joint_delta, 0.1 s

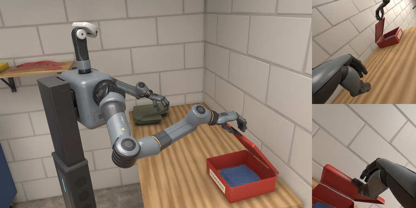R joints -35 57 22 120 5 -40 63, 476 -582 303, 47 -28 -84, 72 -43 54, 20, tips 17 28 123, 25 65 125, 6 65 124, -14 65 121. L joints 55 61 -79 93 -44 17 113, 570 42 184, 16 -31 -94, -44 83 -35, 25, tips 17 -26 123, 25 -67 124, 6 -67 124, -14 -67 121. Torso joints 748. Base. Camera -415 -1124 844, 58 73 -37, 77 -64 -6

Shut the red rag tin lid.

R490462494507463524498499t499500500i500500500m500500500r500500500 L500499500499500500500501t500500500i500499500m500500500r500500500 B500500500
